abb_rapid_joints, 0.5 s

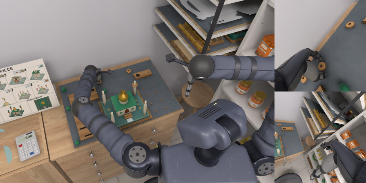R joints 156 11 -94 100 -59 105 -68, 330 0 444, 0 0 -100, 87 -50 0, 96, tips 15 -12 123, 21 106 124, 4 106 125, -13 107 122, -28 104 102. L joints 89 47 -111 51 100 -37 6, 705 449 27, -3 0 -100, -100 -2 3, 41, tips 15 -19 125, 24 -75 125, 6 -75 125, -10 -40 66, -22 -39 60. Torso joints 644. Base. Camera -198 250 1077, 61 -4 -79, -3 -100 2
T_ROB_R: MoveAbsJ [156.4,11.3,-93.9,100.3,-58.5,104.8,-68.3], vmax, fine, tool0;
T_ROB_R: g_MoveTo 96.0;
T_ROB_R: Set_thumb [14.9,-12.0,123.1];
T_ROB_R: Set_index [21.1,105.7,124.2];
T_ROB_R: Set_middle [4.0,106.3,125.3];
T_ROB_R: Set_ring [-12.5,106.7,121.6];
T_ROB_R: Set_little [-28.2,104.4,102.2];
T_ROB_L: MoveAbsJ [89.0,47.2,-111.0,51.4,100.0,-37.4,5.7], vmax, fine, tool0;
T_ROB_L: g_MoveTo 41.2;
T_ROB_L: Set_thumb [15.0,-18.8,124.6];
T_ROB_L: Set_index [23.8,-75.0,125.4];
T_ROB_L: Set_middle [6.0,-74.8,125.3];
T_ROB_L: Set_ring [-9.8,-40.2,65.7];
T_ROB_L: Set_little [-21.5,-39.1,59.6];
Set_torso [643.8];
Set_base [0.0,0.0,0.0];

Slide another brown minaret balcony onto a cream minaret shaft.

T_ROB_L: MoveAbsJ [89.0,47.2,-111.1,51.5,99.9,-37.4,5.8], vmax, fine, tool0;
T_ROB_L: g_MoveTo 12.9;
T_ROB_L: Set_thumb [15.1,-28.3,124.6];
T_ROB_L: Set_index [23.8,-66.2,125.5];
T_ROB_L: Set_middle [5.9,-65.9,125.3];
T_ROB_L: Set_ring [-9.9,-40.4,65.7];
T_ROB_L: Set_little [-21.3,-39.1,59.6];
